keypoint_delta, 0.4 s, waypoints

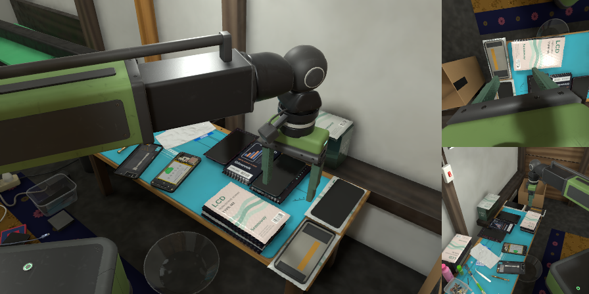R 123 494 514, 0 100 1, -84 -1 54, 84. Camera 635, -2 61 80, 100 3 0

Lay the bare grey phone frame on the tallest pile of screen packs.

R538502443496500491508501507
